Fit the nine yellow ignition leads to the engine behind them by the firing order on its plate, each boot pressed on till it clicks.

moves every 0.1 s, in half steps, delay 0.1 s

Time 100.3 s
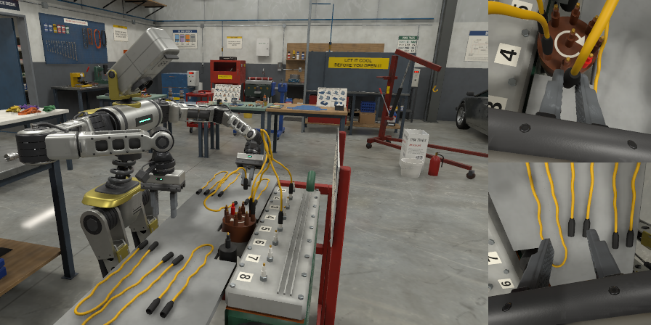C516 R448604473500600500401500516041e378549454 L504620573484575436403500525016e475563666

L488518456e514502467
L492506473
hold
L498498499498500501500
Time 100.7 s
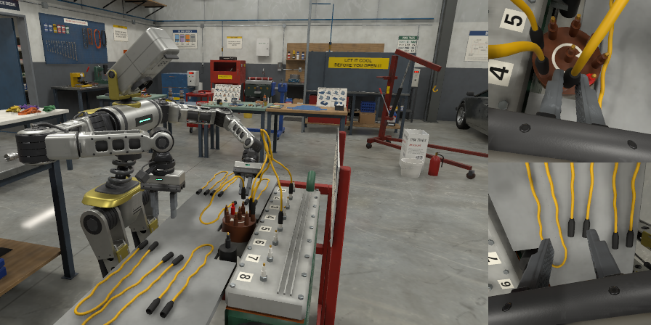C516 R448604473500600500401500516041e378550454 L502624565484575436403500524016e476564661

L498500501
hold
hold
hold
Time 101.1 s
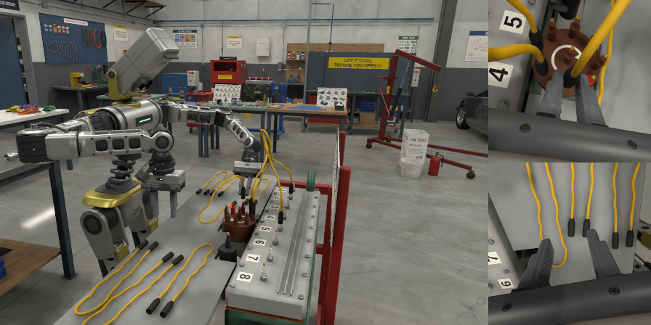C516 R448604473500600500401500516041e378550454 L502624566484575435403500524016e476564662

hold
L500508500
L500518500
L500520500
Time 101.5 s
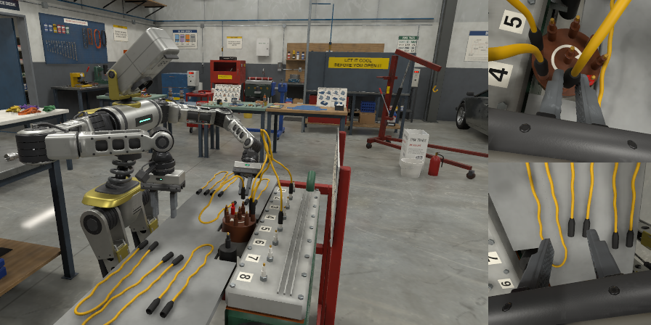C516 R448604473500600500401500516041e378550454 L502625566484575436403500524016e476565661

L500518500
L500518500
L500516500
L500514500
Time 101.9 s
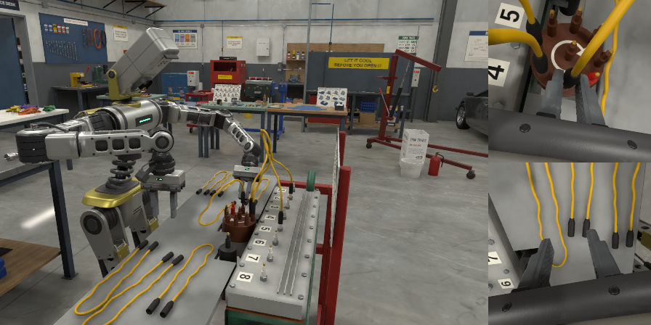C516 R448604473500600500401500516041e378550454 L502629566484575435403500525016e476567661

L500514500
hold
hold
hold
